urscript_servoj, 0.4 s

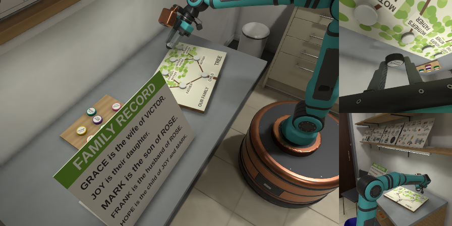R joints 28 6 100 41 56 -74, 762 -242 92, 57 30 -76, -47 88 0, 37. Base. Camera 782 695 763, 0 -61 -79, -100 3 -2
servoj([0.4943, 0.1089, 1.7458, 0.7075, 0.9749, -1.2974])
rq_move(170)
set_base([0.000, 0.000, 0.0000])

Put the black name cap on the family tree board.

servoj([0.6116, 0.1094, 1.7868, 0.7443, 1.0651, -1.4852])
rq_move(255)
set_base([0.000, 0.000, 0.0001])
